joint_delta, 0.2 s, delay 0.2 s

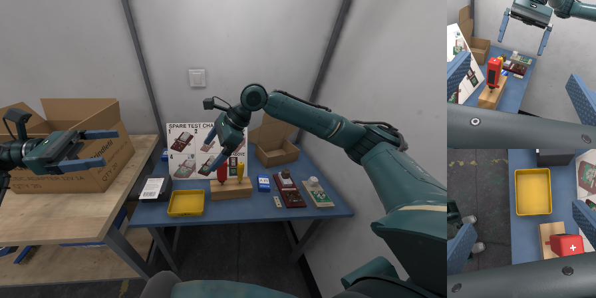R joints 79 49 -66 108 97 -75 -27, 473 -113 1127, 17 53 -83, 98 -14 11, 110. L joints 44 32 -13 86 -59 86 -59, 496 145 1198, -5 -100 -7, -100 6 -3, 110. Torso joints 469. Camera 112 -29 1412, 76 -27 -59, -33 -94 0

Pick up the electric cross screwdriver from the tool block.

R556512432477539445524500 L502500500500500500502500 T499
